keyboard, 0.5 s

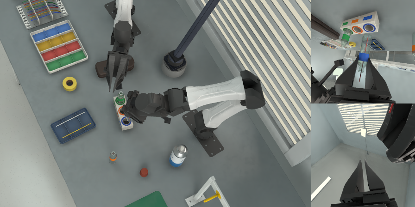R 22 1425 699, -14 -37 -92, 99 2 -16, 10. L 88 1571 680, -71 64 29, -32 8 -94, 24. Camera 1702, 11 90 41, 99 -12 0

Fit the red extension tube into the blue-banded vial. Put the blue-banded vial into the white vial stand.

R> a21 r13 w6 e2 L> a7 f15 w4 k2 q1 l1 x5
